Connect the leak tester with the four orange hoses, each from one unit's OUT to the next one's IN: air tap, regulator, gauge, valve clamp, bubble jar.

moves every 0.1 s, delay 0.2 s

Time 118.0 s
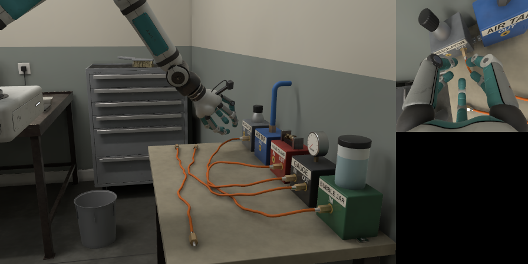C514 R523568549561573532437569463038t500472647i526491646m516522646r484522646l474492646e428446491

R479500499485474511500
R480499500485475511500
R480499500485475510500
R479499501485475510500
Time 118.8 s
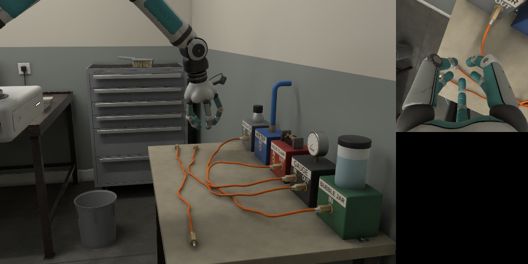C514 R504567548512597519476522405038t500472647i526491646m516522646r484522646l474492646e427446491

R494511501493492504500
R497508499497496502500
R498504499
R499500499500500500500
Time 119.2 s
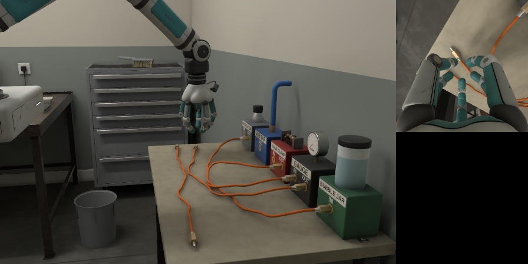C514 R499572549501600505495505400038t500472647i526491646m516522646r484522646l474492646e430452496

hold
hold
hold
hold
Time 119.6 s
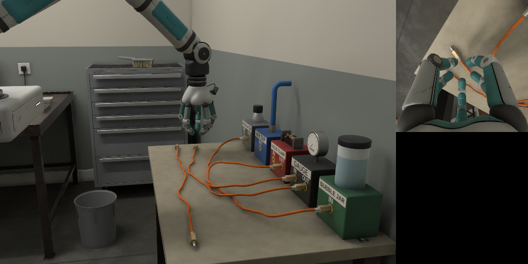C514 R499573549500600504496504400038t500472647i526491646m516522646r484522646l474492646e430453496

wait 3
R498501500500501500500
R496503501500502500500
R495504502500503500500
R495505503500503500500
R497511506500502500500
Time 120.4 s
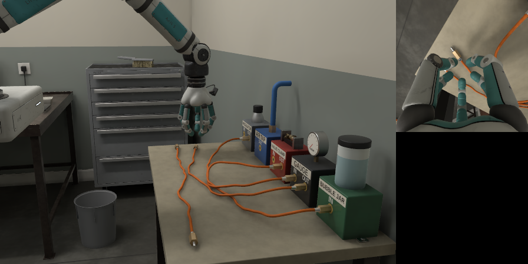C514 R498574549500600504494504400038t500472647i526491646m516522646r484522646l474492646e430453497

R499518508
R500522507
R500521503
R499516500
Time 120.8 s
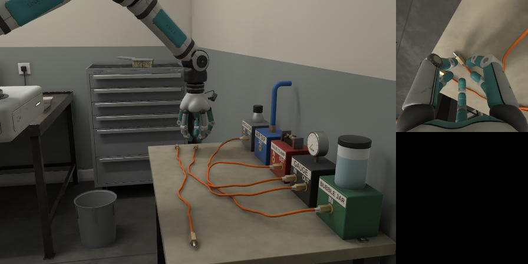C514 R497581552500600504492504400038t500472647i526491646m516522646r484522646l474492646e431457499

R499510500
R499506500
R500503500
R500503499
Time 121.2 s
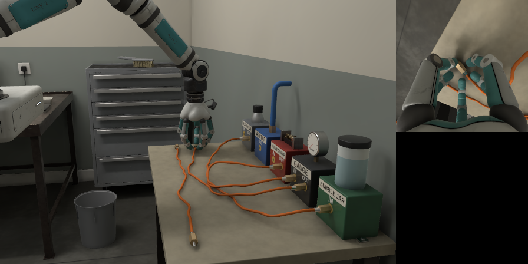C514 R497587553500600504492504400038t500473647i526491646m516522646r484522646l474492646e433461501

R499503498
hold
Rt500501499
Rt500501500
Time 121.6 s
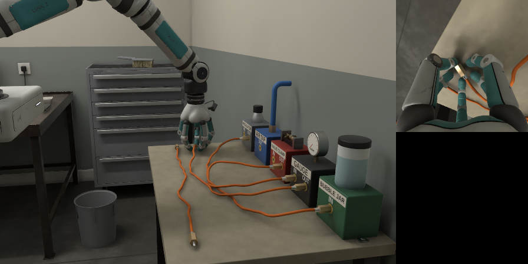C514 R497589553500600504492504400038t500473647i526491646m516522646r484522646l474492646e434462502

hold
Rt500499500
Rt500499500i497501500m498497500r502498500l503501500
Ri496502500r502497500l506502500
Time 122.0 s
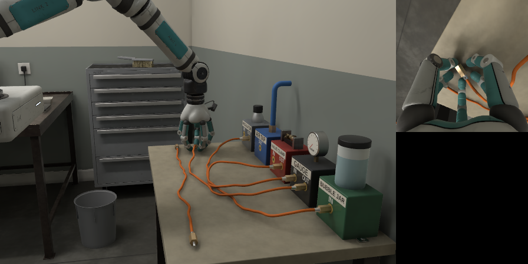C514 R497589553500600504492504400038t500473646i526491646m516522646r484522646l474492646e434462502

Rm497496500r502497500l504501500
Ri496502500m497496500r502496500l504501500
Ri496501500m497496500r502496500l504501500
Ri495501500m497496500r503496500l504501500
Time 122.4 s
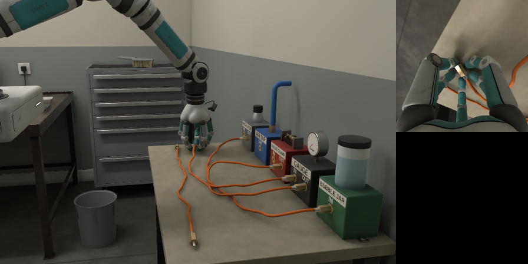C514 R497589553500600504492504400033t500473646i523493646m514519646r486519646l478493646e434462502

Rt500501500i498500499m499498499r501498499l502501499
Rt500504499i496501498m498497498r502497498l504501498
Rr502498498
hold
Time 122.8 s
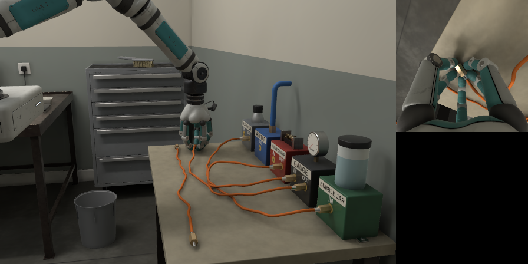C514 R497589553500600504492504400027t500473646i518494646m511515646r489515646l482494646e434462502

R499499500
hold
Rm498498499
hold
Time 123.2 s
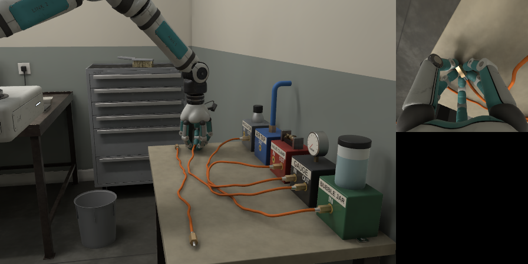C514 R497589553500600504492504400025t500475646i516495645m511515646r489515645l484495645e434462502

R500499500
hold
R499499499505500500500
R499497498512500499500
R499496496516500498500
R499496496517500498500r501498499
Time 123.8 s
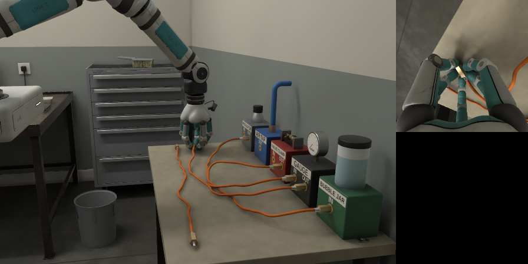C514 R497589554500600507492507401025t500475646i516495645m510515646r489515645l484495645e434462501

R499497496518500498500m499498499
R499497496518500498500r502498499
R499497495518501498500
R499498495517500498500m498498499
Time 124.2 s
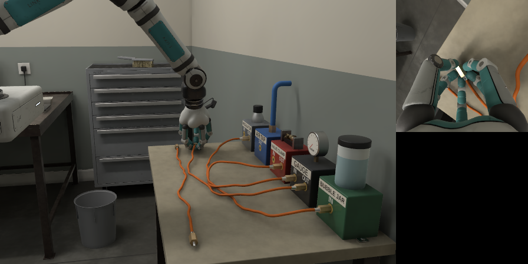C514 R497588553502595531492531405024t500475646i516495645m510514645r489514645l484495645e434456494

R499499496517500498500r501499500
R499499497518500498500
R500498496518500498500
R500498496518500498500r502499499
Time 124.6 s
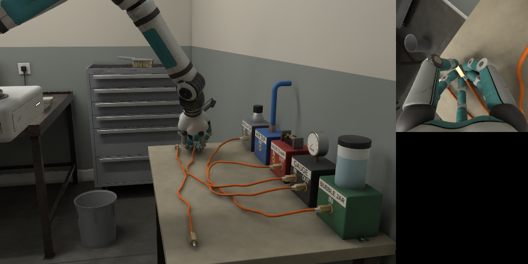C514 R497587552504584553493554416023t500475646i516495645m510514645r489514645l484495645e437455488

R500498497514500498500t500502500i499500500
R500498498t500501500
Rt500501500l501501500
Ri499501500r501499500
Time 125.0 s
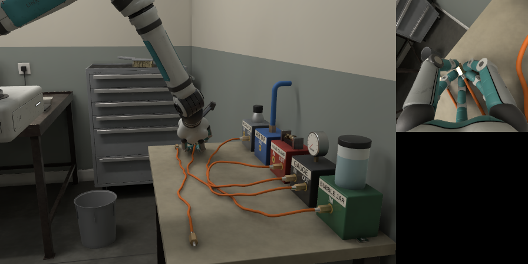C514 R497587552506569572494572431021t500477645i516495645m509513645r490514645l484495645e441458484

hold
Rt500501500l501500500
R499498499t500505498i494502496m495494496r505494496l507502496
R499497499t500512494i485505490m490486490r510486489l515505490
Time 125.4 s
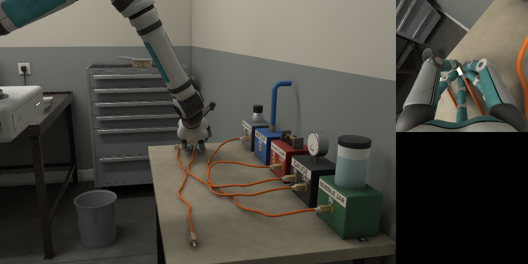C514 R497586552506568573494573432020t500478645i515495645m509513645r490513645l485495645e442458484

R499494499t500517491i477507484m485480483r515480483l523507484
R499489499t500513492l522508484
R499484499t500509494l521509484
R500479499i479508484l521510484
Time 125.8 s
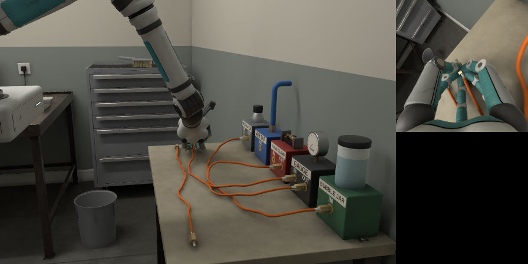C514 R497585552506568573494573432010t500485642i512496643m508509643r492509643l488495643e441458483

R500479499t500508495
R499483499t500508496
R499489499
Rt500507496m486483484r514484485
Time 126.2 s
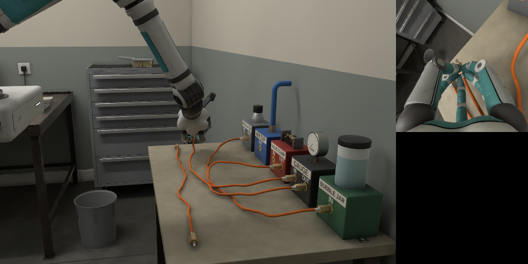C514 R497578552506568573494573432009t500486641i511496643m508509643r492509643l489495643e438453482

R499497499
Ri479509483l521511483
hold
hold
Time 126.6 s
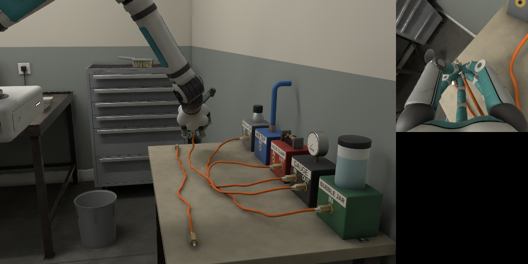C514 R497575552506568573494573432009t500486642i511496643m507509643r492509643l489495643e437451482

R502492495501502500500t500510493i475510478m483479479r517480480l525512478
R505486490502505500500t500518487i466513466m478472467r522473469l534515466
R509484483504509501500t500519487i465513465m477471465r523472467l535515464
R511487478505512503500t500521484i465512466m478470465r522471466l535513465
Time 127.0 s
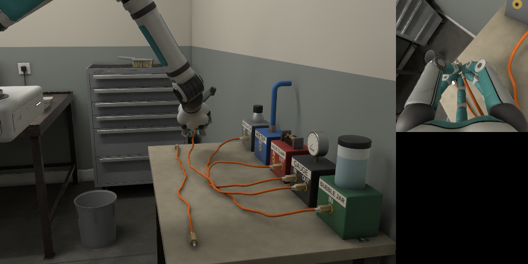C514 R498573550508568573492574433009t500487641i511496643m507509643r492509643l489495643e436450481

R513490475505515504500
R514492474505516504500t500521484r523471466
R513495474506516505500i465512465
R512496475506516505500
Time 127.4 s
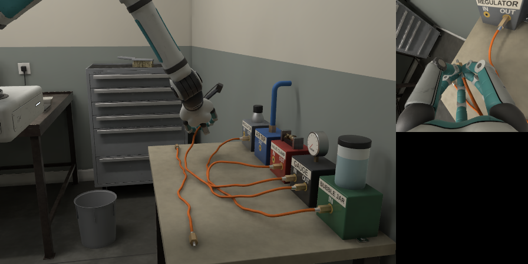C514 R503568541519563575477577441007t500488641i511496643m507508643r492508642l489495643e435446476

R512497476506516505500
R512498476506517504500
R511499476506517504500
R510500475506516505500
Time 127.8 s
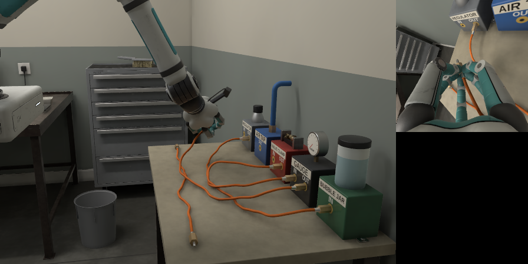C514 R510567531532559574458579456007t500488641i511496643m507508643r492508642l489495643e435445471

R510500475506516505500
R510501475506517504500
R510502475506517504500
R509503475506517504500
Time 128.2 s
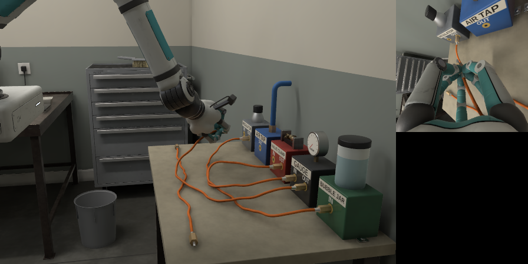C514 R515567521546555570443579475007t500488641i511496643m507508643r492508642l489495643e436445467

R509504474506517504500
R510505474505516504500
R510506473505516503500
R511509472505517503500
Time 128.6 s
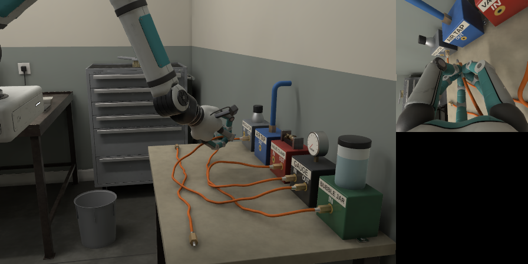C514 R521569510559552561435576498007t500488641i511496643m507508643r492508642l489495643e437446464

R514514473505517503500
R518517475505516503500
R522519482504512501500
R525519489503508500500
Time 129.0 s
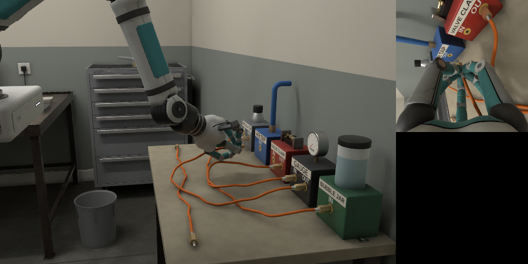C514 R527574498570552549433572520007t500488641i511496643m507508643r492508642l489495643e440449462

R523514496
R519507500
R511502501
R504500500
